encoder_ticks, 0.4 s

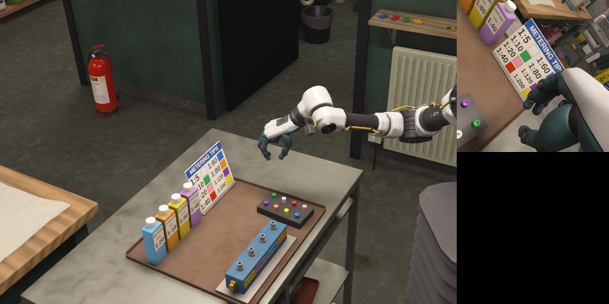R joints 6 48 115 29 -75 25, 475 -434 164, 9 -11 -99, 99 -14 10, 22, tips 15 27 124, 24 64 125, 6 65 125, -10 40 66, -21 39 59. Torso joints 419. Base. Camera 614 1069 1198, 0 -83 -56, -100 4 -6
2111,2596,3355,2382,1200,2330,22,15,27,124,24,64,125,6,65,125,-10,40,66,-21,39,59,419,0,0,2048

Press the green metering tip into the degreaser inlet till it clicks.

2122,2505,3310,2359,1202,2245,20,15,29,124,24,65,125,6,64,126,-10,40,66,-21,39,59,419,0,0,2048
